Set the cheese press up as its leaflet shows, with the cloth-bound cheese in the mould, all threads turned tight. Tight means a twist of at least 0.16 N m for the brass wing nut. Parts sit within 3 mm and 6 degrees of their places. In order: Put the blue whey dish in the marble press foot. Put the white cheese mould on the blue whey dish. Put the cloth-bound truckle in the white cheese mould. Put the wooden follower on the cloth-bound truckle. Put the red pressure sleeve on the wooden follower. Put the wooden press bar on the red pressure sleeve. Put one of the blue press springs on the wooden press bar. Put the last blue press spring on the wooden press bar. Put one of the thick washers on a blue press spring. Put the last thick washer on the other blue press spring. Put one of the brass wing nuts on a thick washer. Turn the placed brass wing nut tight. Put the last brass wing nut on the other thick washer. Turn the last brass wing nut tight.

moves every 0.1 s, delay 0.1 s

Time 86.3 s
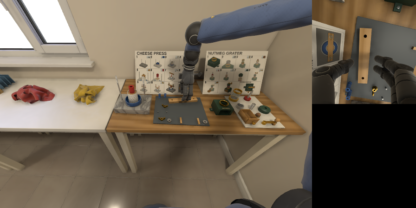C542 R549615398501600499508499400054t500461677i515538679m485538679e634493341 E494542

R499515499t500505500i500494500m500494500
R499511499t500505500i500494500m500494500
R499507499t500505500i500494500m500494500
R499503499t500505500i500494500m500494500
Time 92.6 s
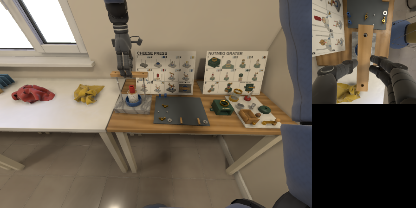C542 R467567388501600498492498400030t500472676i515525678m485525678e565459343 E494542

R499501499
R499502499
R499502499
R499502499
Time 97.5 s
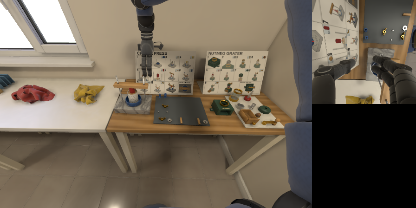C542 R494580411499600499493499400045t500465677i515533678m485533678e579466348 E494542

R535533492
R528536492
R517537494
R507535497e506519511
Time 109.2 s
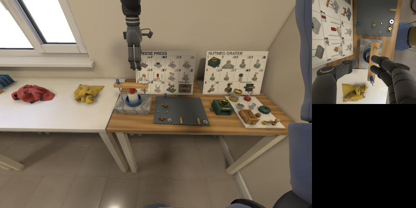C542 R481563400500600500494500400036t500470677i515528678m485529678e572457341 E494542

R548517512
R546522511e532512503
R544527510e530514504
R540532510e528518506
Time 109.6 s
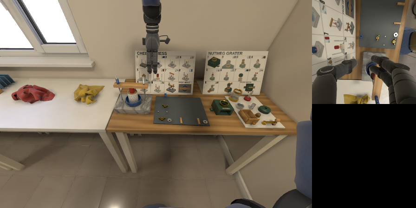C542 R501571405500600500494500400036t500470677i515528678m485529678e588461341 E494542

R536537508e526522509
R529541507e521524511
R523544505e517525513
R514543502e511524514
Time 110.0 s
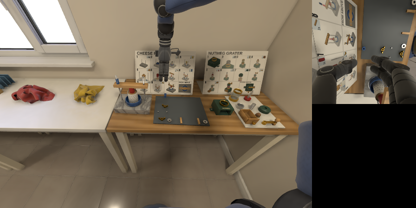C542 R516588409500600500494500400036t500470677i515528678m485529678e599469344 E494542

R507538501e506522513
R502531499e503520512
R500524499e505524513
R499516499e507523512
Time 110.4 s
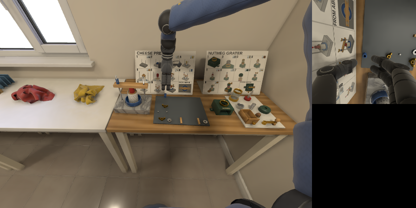C542 R519604409500600500494500400036t500470677i515528678m485529678e602478349 E494542

R499510499e506520510
R499504499
hold
hold
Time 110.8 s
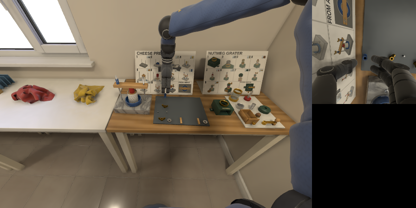C542 R519609409500600500494500400036t500470677i515528678m485529678e604485352 E494542

hold
hold
R500504499t500505500i500496500m500496500
R501510499t500506500i500495500
R501515499i500495500m500496500
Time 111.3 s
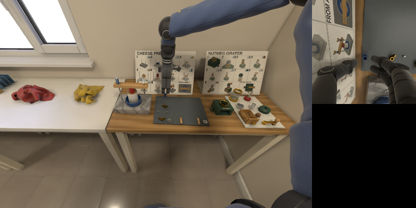C542 R519610409500600500494500400032t500472677i515527678m485527678e605485353 E494542

R500515499t500506500i500495500m500496500
R499515498t500506500i500495500m500496500
R499513499t500506500i500495500m500496500
R499509499t500506500i500495500m500496500
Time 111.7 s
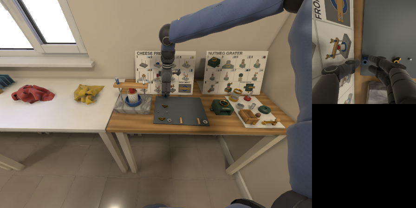C542 R519617409500600500494500400019t500480677i515521678m485522678e605489355 E494542

R499506499t500506500i500495500m500496500
Rt500506500i500495500m500496500
Rt500506500i500495500m500496500
Rt500501500i500498500m500496500
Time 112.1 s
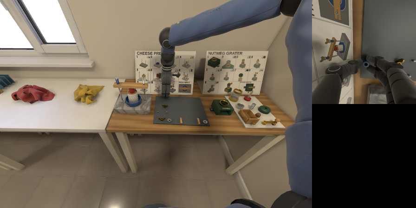C542 R519620409500600500494500400008t500487677i515516678m485518678e605491356 E494542

Ri500500499m500496500
Ri500500499m500495500
Rm500495500
Rm500495500
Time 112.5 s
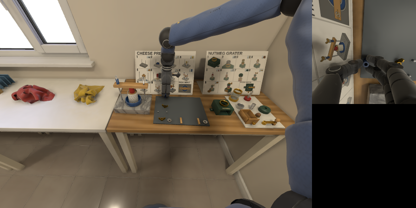C542 R519619409500600500494500400006t500486677i515516678m485514678e605491356 E494542

Rm500494500
Rt500502499m500497499
Rt500505498i500497499
Rt500506498m500498498
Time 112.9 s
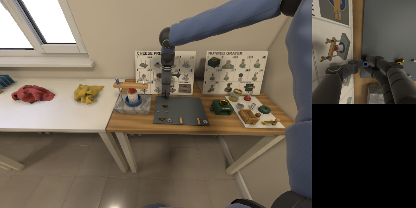C542 R519619409500600500494500400005t500486677i515516678m485511679e605491356 E494542

Ri500496499
Rt500504499i500497499
Rt500503499
hold
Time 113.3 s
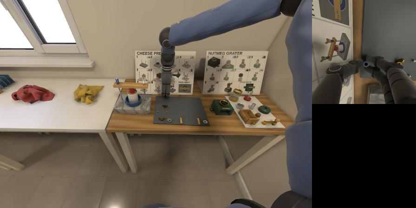C542 R519619409500600500494500400004t500487677i515516678m485512678e605491356 E494542

R500497499
R500491499
R499482499
R499471498e500486492
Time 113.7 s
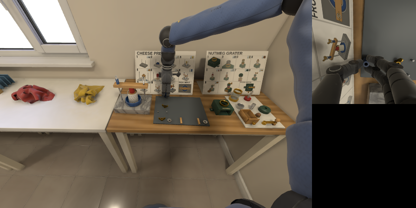C542 R520617409500600500494500400004t500487677i515516678m485511678e605490355 E494542

R498462498e500481489
R494455496e497478488
R488452492e494477489
R481453488e490477490
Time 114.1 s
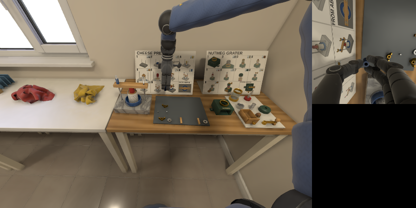C542 R518601408500600500494500400004t500487677i515516678m485511678e605482351 E494542

R476454485e486478491
R473458482t500504498e484479491
R472459481e483480492
R470460480e481481492
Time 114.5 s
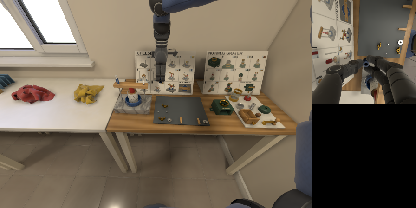C542 R508583402500600500494500400004t500488677i515516678m485512678e600472346 E494542

R469462480t500503499i500496499e479479491
R468464479e474470483
R469466479e474470482
R471471480i500497499e478480488
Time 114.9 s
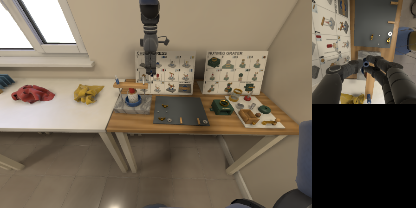C542 R495567394500600500494500400004t500487677i515515678m485511678e591461340 E494542

R474477483e483490495
R479486486e487495498
R483493489e490498501
R489499493e495502503
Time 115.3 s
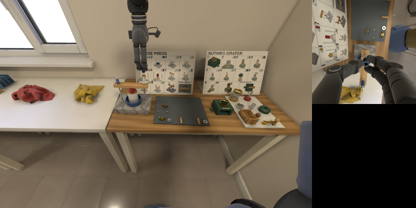C542 R486559388500600500494500400004t500487677i515515678m485511678e583454336 E494542

R495504496e499504504
hold
hold
R499499499
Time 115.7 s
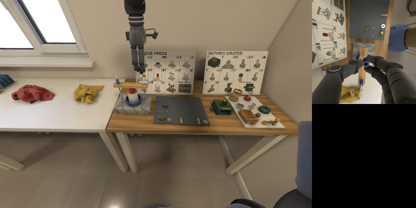C542 R484560387500600500494500400004t500487677i515515678m485511678e581454337 E494542

hold
R499499499
hold
R500499500
R501500501
R502502502499501500500
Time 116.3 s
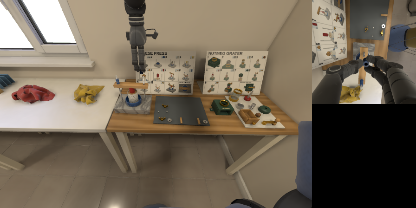C542 R484560387500600500494500400004t500487677i515515678m485511678e581454337 E494542

R502502502
R502503501
R501503500500499499500
R501503500
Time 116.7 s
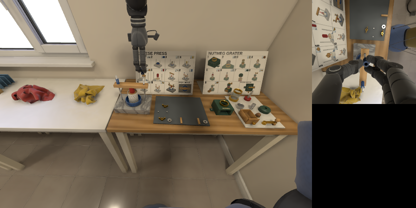C542 R485562388500600499493499400004t500487677i515515678m485511678e582455338 E494542

R499503500500500499500
R499504499
R499504499
R500503499
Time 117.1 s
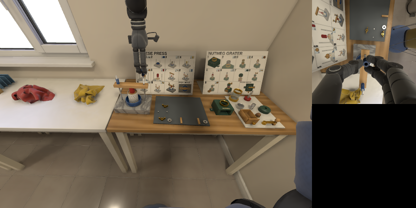C542 R486564388501600499493499400004t500487677i515515678m485511678e581456339 E494542

R499502499m500498500
R499502499
hold
R499501498
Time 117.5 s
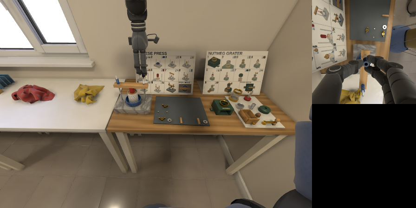C542 R486566389501600499493499400004t500487677i515515678m485512679e581457339 E494542

R499501498
R499502499
R499503499
R499505499
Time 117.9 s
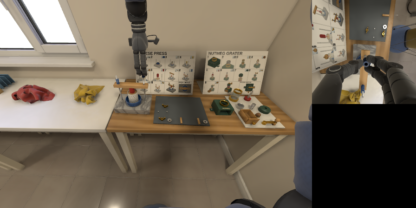C542 R486567389501600499493499400004t500487677i515515678m485512679e581457340 E494542

R499505499
R499504499
R499503498
R500504498
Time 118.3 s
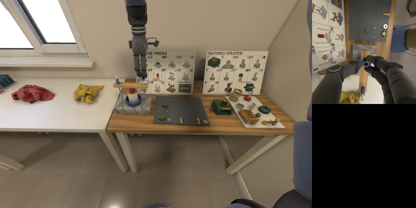C542 R486569388501600499493499400004t500487677i515515678m485512679e581459341 E494542

R499504499
R499504499
R499504499
R499504499
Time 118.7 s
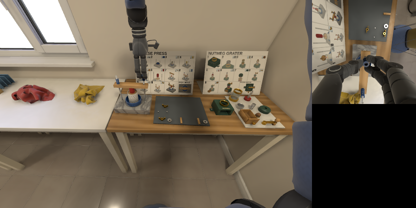C542 R486571388501600499493499400004t500487677i515515678m485512679e582460342 E494542

R499504499
R499505499
R499505499
R499504499
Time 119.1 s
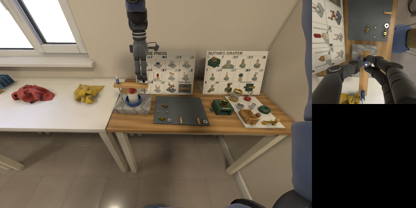C542 R486574389501600499493499400004t500487677i515515678m485512679e582461343 E494542

R499504498e500502502
R499504498e500502502
R499504499500500500500e500503503
R500504499
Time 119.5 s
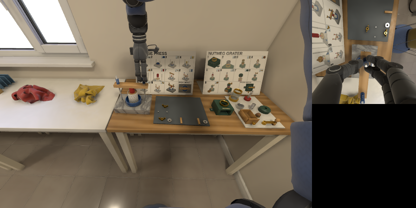C542 R486576388501600499493499400004t500487677i515515678m485512679e582462344 E494542

R500504499
R499503499
hold
hold
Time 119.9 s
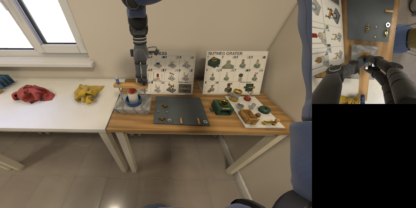C542 R486578388501600498493498400004t500487677i515515678m485512679e582463344 E494542

hold
Rt500499501i500501500m500502500
Rt500479507i500514504m500518505
Rt500451508i500542507m500550507
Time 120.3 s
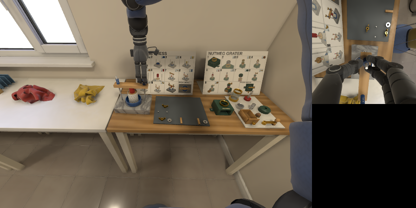C542 R486578389501600498493499400006t500486678i515516678m485513679e582463345 E494542

Rt500437501i500556503m500563502
Rt500450496i500548499m500551497
Rt500468493i500529496m500529495
Rt500483495i500522494m500519494
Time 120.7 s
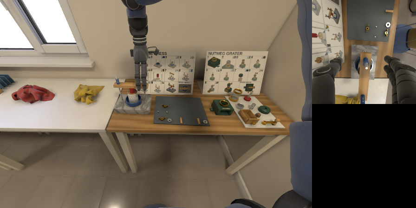C542 R486578389501600498493499400130t500422682i515572683m485576683e582463345 E494542

Rt500489496i500515496
Rt500493497i500510497
R499494498t500506499i500494499m500495499
R500486498501500501500t500512499i500489499m500489499
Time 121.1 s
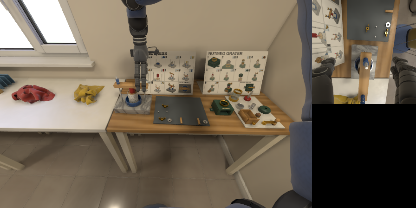C542 R486578388501600498493498400152t500408677i515590679m485589678e582463344 E494542

R505484494i500490499m500489499
R514490485501500501500t500510499i500490499m500490499
R522504477501501500500t500508500i500489500m500488500
R528519472500502500500t500507500i500488500m500487500e533509497
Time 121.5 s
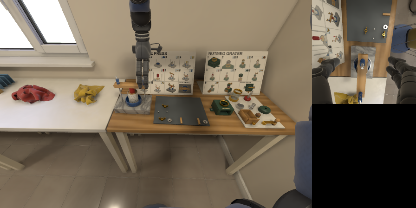C542 R490574385500600500493500400129t500423676i515574678m485574678e587461342 E494542

R530529471499502500500t500506500i500488500m500487500e533513500
R530532471499502500500t500506500i500488500m500488500
R529533471500503500500t500507500i500488500m500487500
R528535471500503500500t500508500i500488500m500487500
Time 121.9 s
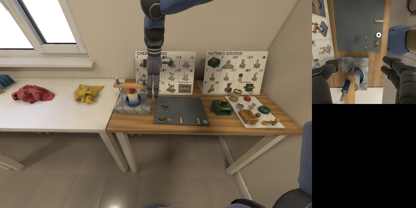C542 R503586373500600500490500401105t500431677i515559678m485559678e601465341 E494542

R527535472500503500500t500509500i500488499m500488497e527520502
R527536473499502499500t500510500i500488493m500488491e524520503
R524534476499502499500t500510500i500490491m500494495e521520504
R520531479t500510500m500496494e519519504
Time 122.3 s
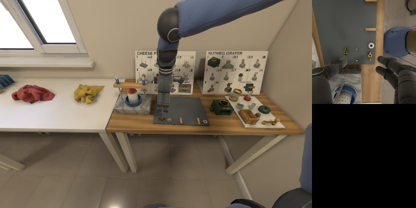C542 R514602362500600500486500401078t500442677i515544674m485542672e612473342 E494542

R516527483500501500500t500510498i500498496e516517504
R512522487500501500500t500512490
R508516491t500502500i500498499m500498499
R504511494t500501498i500501500m500500499
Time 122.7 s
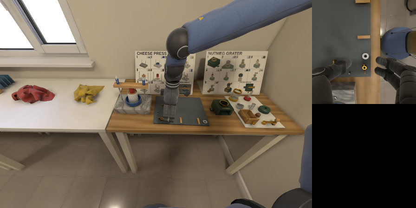C542 R521613355500600500484500401061t500456671i515540668m485540669e618480343 E494542

R502505496t500502498i500500499m500499500
R500501498t500506497i500498500m500498500
Rt500502496i500501500m500501500
hold
Ri500501500
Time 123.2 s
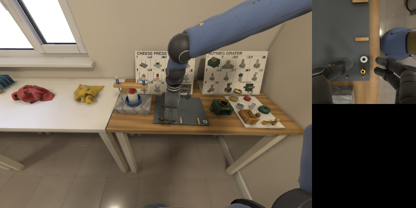C542 R522616354500600500484500401057t500459670i515539668m485538668e619482345 E494542

R499501499t500503494i500495493m500496493
R499506500t500505493
R500510500t500504493i500496493m500495493
R500512500t500502496i500496497m500496497
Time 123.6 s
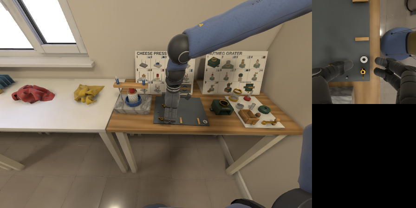C542 R522617355500600500484500401052t500461664i515535663m485536663e618483345 E494542

R499512499t500501497i500496499m500496499
R499511499t500502499i500495500m500495500e498507505
R499511499t500503499i500495500m500495500
R499510498t500504500i500495500m500495500
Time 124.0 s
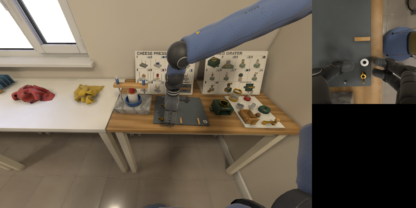C542 R522623355500600500484500401045t500464659i515531660m485531660e617486348 E494542

R499508498i500495500m500495500
R499505499t500506500i500495500m500495500
R499503499i500495500m500495500
Rt500505500i500495500m500495500
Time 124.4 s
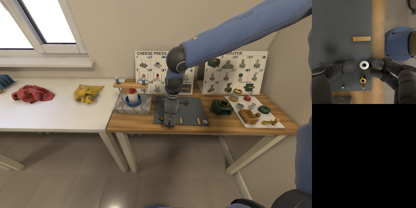C542 R522627355500600500484500401034t500468659i515525660m485525660e617489350 E494542

Rt500504500i500495500m500495500
Rt500504500i500495500m500495500
Rt500504500i500495500m500495500
Rt500504500i500495500m500495500
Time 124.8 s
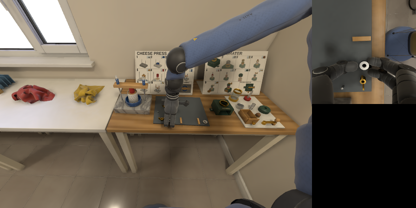C542 R522627354500600500484500401022t500474659i515519660m485519660e616489350 E494542

Rt500505500i500495500m500495500
Rt500505500i500495500m500495500
Rt500500499i500499500m500495500
Rt500502499i500498499m500499499
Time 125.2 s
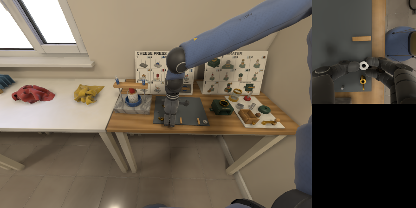C542 R522627355500600500484500401013t500478659i515515661m485514660e616489350 E494542

Rt500505497i500495497m500497497
Rt500507496i500495497m500497497
Rt500507497
R499495499t500507498i500493497m500495498
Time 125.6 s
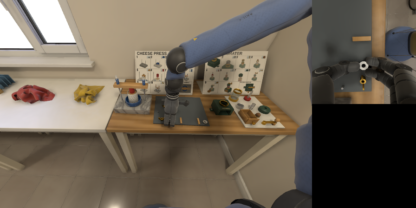C542 R522627355500600500484500401012t500479658i515514660m485513660e616489350 E494542

R499487499
R495476499
R488467500e497480490
R480462499e488475490
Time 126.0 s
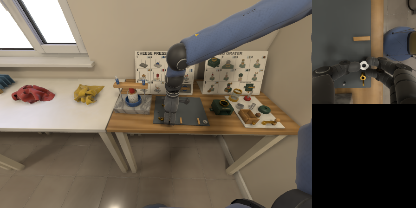C542 R521622354500600500484500401012t500480658i515515661m485514660e617486348 E494542

R472460498e482475492
R466460498t500506497i500492495m500494497e477477495
R462461500t500507497i500491495m500493496e473478497
R460463501t500506497i500492495e471480498
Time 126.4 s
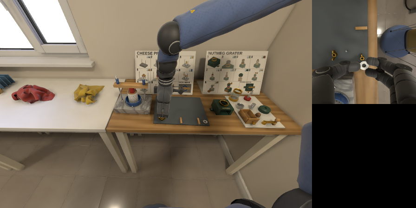C542 R511606354500600500484500401012t500480658i515515661m485514660e609475344 E494542

R459466502t500507497i500491495e470482499
R459467504t500506497i500492495m500494497e468483499
R458468507e467485499
R457470509t500506498e466487499
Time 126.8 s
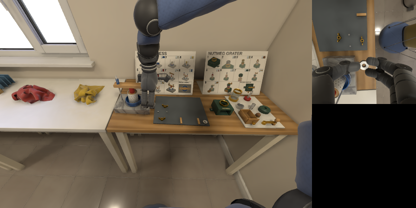C542 R494591356500600500484500401012t500480658i515515661m485514660e595466343 E494542

R457471512e465489499
R457471515e465490499
R458473518t500506497e464491499
R459475521t500506497e463492499
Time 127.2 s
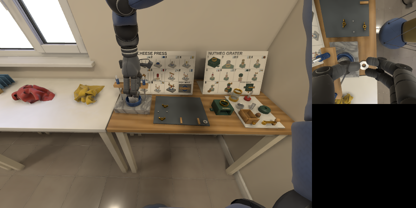C542 R476579361500600500484500401012t500480659i515515661m485513660e580460342 E494542

R460477524t500507497i500491495e462494499
R461479527
R463481530m500494497
R467485530t500508495i500490494
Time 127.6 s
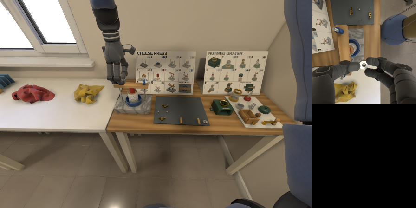C542 R460569372500600499484499401012t500480659i515515661m485513660e563456341 E494542

R473489529t500509495m500493496
R479495525
R485502520t500507496i500491494m500495497
R491507512t500508496i500490494m500494497e486506504
